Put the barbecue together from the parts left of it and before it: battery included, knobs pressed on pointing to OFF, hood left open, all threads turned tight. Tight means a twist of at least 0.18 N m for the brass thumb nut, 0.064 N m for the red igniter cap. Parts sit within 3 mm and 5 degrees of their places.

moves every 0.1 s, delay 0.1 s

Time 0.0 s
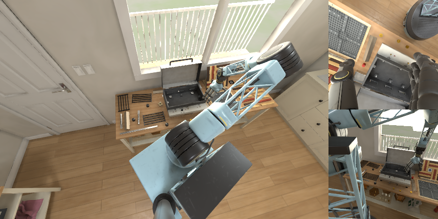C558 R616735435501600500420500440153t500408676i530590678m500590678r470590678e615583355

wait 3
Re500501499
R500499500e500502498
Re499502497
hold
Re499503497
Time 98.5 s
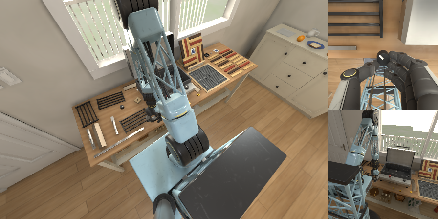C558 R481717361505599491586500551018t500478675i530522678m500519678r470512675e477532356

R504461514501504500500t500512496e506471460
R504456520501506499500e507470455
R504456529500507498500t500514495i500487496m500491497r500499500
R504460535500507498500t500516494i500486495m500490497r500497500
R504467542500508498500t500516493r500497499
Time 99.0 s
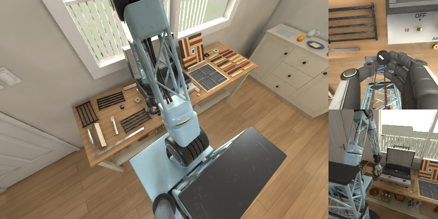C558 R483696371505599491591499542018t500479675i530522678m500519678r470512675e480519336

R505474547500509498500i500485494m500489496
R506482551500510498500
R507488553500511499500
R509494553500511499500t500513495i500486495m500490496r500501500
R512498553501512498500t500509497i500488496m500492497r500503501
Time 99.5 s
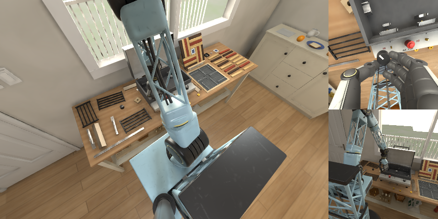C558 R487685397505599490597497525017t500479674i530522678m500519678r470510674e480522341

R520501549501514498500t500510496i500487496
R528502543501515498500t500510497i500488496m500493498
R540503531501515499500t500512495m500492497r500500501
R548504516501515499500t500510496m500493497r500501500
R552504500501514499500m500493498
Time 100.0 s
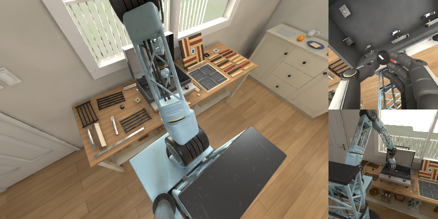C558 R502686418506599488600494500018t500478675i530522678m500519678r470512676e481529354

R550506490501511499500
R537514488501507499500
R522524491500504499500
R509528496500502499500t500511496r500499500
R503525498t500510496
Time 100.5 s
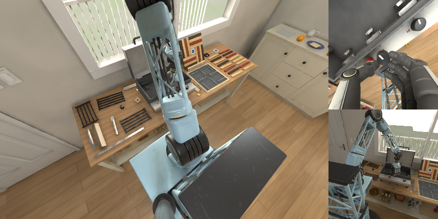C558 R521694414505599488599493484018t500478675i530522678m500519678r470513675e487533362

R500514499t500512495i500487495m500492497
Rt500514495i500486495m500491497r500498500
Rt500510496i500488496m500493497r500501500
R500500499
Rt500512496i500487496m500492498r500501500
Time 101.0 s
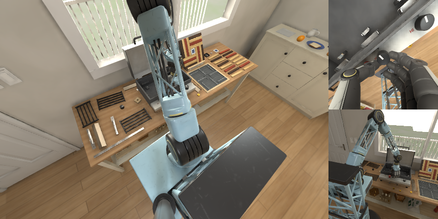C558 R521699414505599488598493484018t500478675i530522678m500519678r470512675e487535364

R500504500499500500500t500515494i500486495m500491497r500498499
R500508500498501500500t500517494i500485495m500490497r500497499
R500510500i500484495m500489497
R500509500r500498500
hold
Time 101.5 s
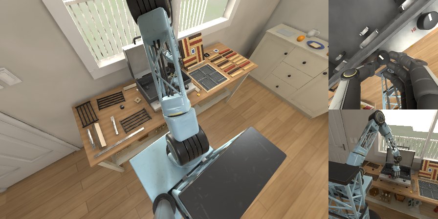C558 R521702414505599486598492483017t500479675i530522678m500519678r470510674e487538367

R500502500t500514495i500485495m500490497r500500501
Rt500513495i500486495m500491497r500501501
Rt500512496m500492497r500502501
Rt500511496i500487495
Rt500510496m500493497r500502500
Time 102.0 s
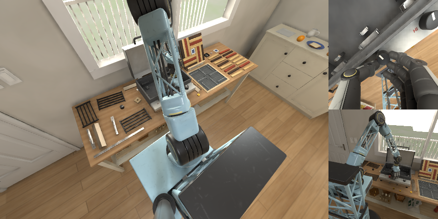C558 R521703414505599487598492483017t500478675i530522678m500519678r470511675e487538368

hold
Ri500488496
R500499499t500512496
Rt500513496i500487496m500493498r500499500
Rt500513495
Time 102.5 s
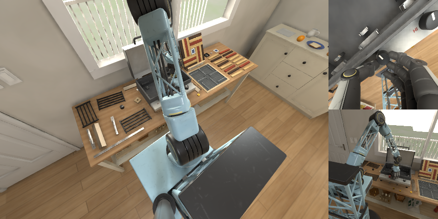C558 R521703414505599487598492483018t500478675i530521678m500519678r470512675e487538367

hold
R500502500m500492497
R500506500
R500509500t500511496
R500510500
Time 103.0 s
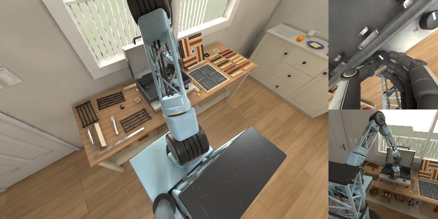C558 R521705414505599487598492483018t500478675i530522678m500519678r470511675e487539369

R500510500t500512496
R500514500t500517494i500489497m500490497r500499500
R500515500t500520491i500487496m500488496r500496498
Rt500522490i500485496m500487495r500495498
R501513500498500500500t500523490i500484496m500486495
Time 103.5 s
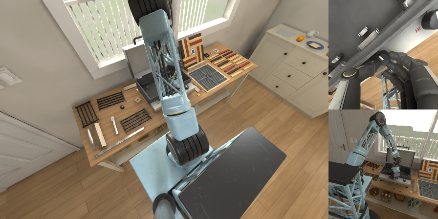C558 R521706414505599488598493483016t500479674i530522677m500519677r470509674e487539370

Rt500525489i500483496m500485495r500496499
Rt500526488i500482495m500484495r500497499
R501511500
R501507500
R502502499t500525489
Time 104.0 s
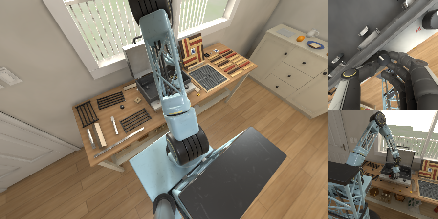C558 R521706414505599488598493483016t500480674i530522677m500519677r470504673e487539370

R502499499
R502497499
R501497499t500524489i500483495m500486495r500501500
Rt500523490i500484495m500487495r500502500
Rt500521491i500485496m500488495r500503501
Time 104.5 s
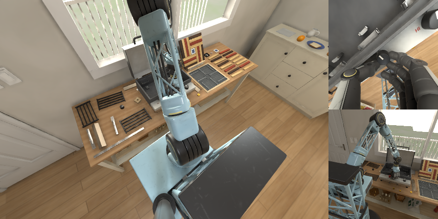C558 R521705414506599487598492484016t500479674i530522678m500518678r470505673e486539369

Rt500520491i500486496
Rt500513495i500491497m500493497r500501500
R501500499t500502499i500498499m500499499r500499499
R501501499t500500499i500501500m500501500
R501500499t500500499r500500499
Rt500500499i500501500m500501500r500501500
Ri500501500m500501500r500502501
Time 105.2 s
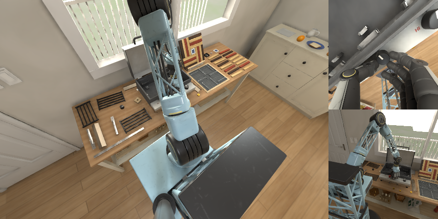C558 R521705414505599487598493484021t500476675i530524678m500520678r470507672e487539369

Rt500497500i500504500m500504500r500504501
Rt500493501i500507500m500508500r500513503
Rt500492501r500517504
Rt500495501i500502500r500515504
R500497500t500496501i500499500r500510502
R500489500t500497501i500498500r500505501
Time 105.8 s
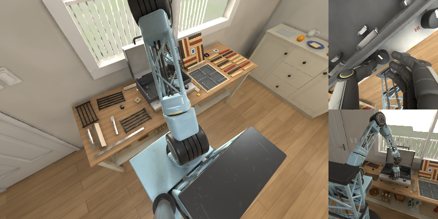C558 R521705414505599487598493484035t500470675i530530678m500528678r470524677e487539369

R499478500500499500500t500495501i500501500m500503500r500505501
R494466498500497500500t500495500i500505500m500506500r500507501
R487462495500494500500t500497500m500505500
R471474488500486501500r500504500
R457489482501478501500
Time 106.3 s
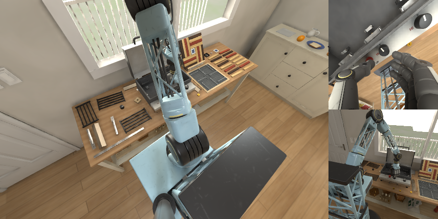C558 R517691412506599488599493490045t500465676i530533678m500533678r470532678e485529356

R448497480501474501500
R445497479501473502500
R446497479501473502500
R446497480501474502500
R445497482501475502500
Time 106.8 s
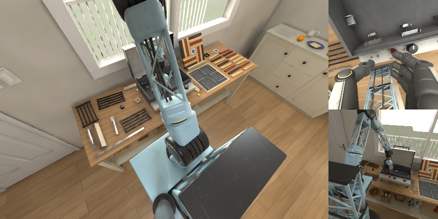C558 R490689402508599493593495537046t500465676i530534678m500533678r470534678e478523343

R445498486501476502500
R445499490501477502500
R444499493501478502500
R444499496500479502500
R444499499500480502500
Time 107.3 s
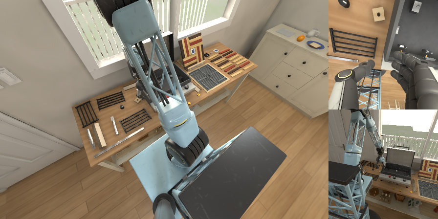C558 R460688397507600498569496573046t500465676i530534678m500533678r470534678e471523336

R443500502500481502500
R443500503500481503500
R444503504500481503500e487512508
R445507506500482502500e484515512
R446514507500482502500e480520515
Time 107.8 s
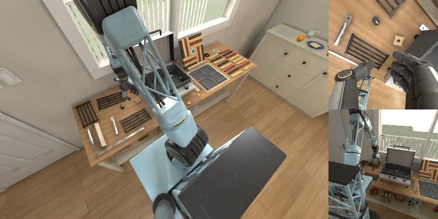C558 R431688399504600500539498592046t500465676i530534678m500533678r470534678e461529338

R448522505500481503500
R454531504500481503500
R460536505500482502500
R466542504500484502500
R473544503500486502500
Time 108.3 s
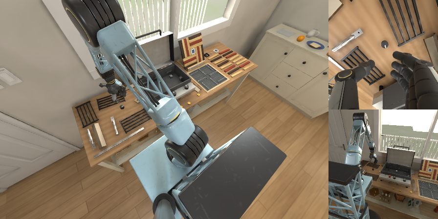C558 R406703402502600500506500600046t500465676i530534678m500533678r470534678e449545348

R482538502500489502500
R489528502500492502500
R495514501
R500504501500499501500
R501500500
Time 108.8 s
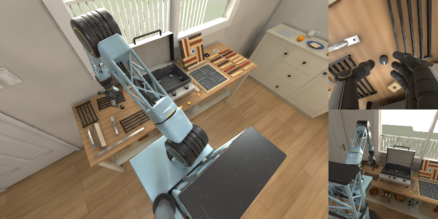C558 R398718403500600500491500600046t500465676i530534678m500533678r470534678e444555354

hold
R501503500
R502513501500498500500
R503525502500497500500
R502530502500497500500
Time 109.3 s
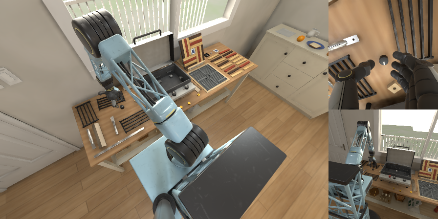C558 R399721403500600500489500599046t500465676i530534678m500533678r470534678e443558357

R502528500
R501520500
R501514500
R500507500
R500502500
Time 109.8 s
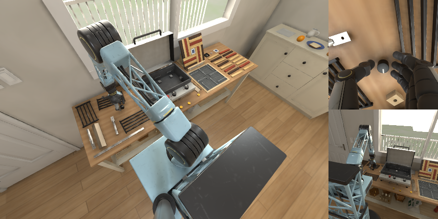C558 R399733403500600500487501599046t500465676i530534678m500533678r470534678e441565360

hold
Rt500503500i500498500m500498500r500498500
Rt500506500i500494500m500494500r500494500
Rt500509500i500491500m500491500r500491500
Rt500511500i500489500m500489500r500489500
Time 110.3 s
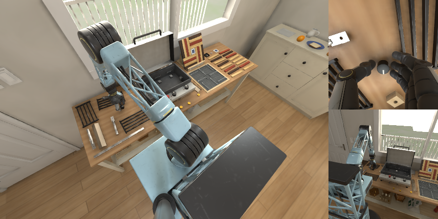C558 R399733403500600500487500599036t500469676i530529678m500528678r470529678e441565360

Rt500506500i500489500m500490500r500489500
Rt500506500i500495500m500495500r500494500
Rt500502499i500500499m500498499r500500499
Rt500511496i500498499m500495498r500497498
Rt500518493i500494498m500491497r500492497
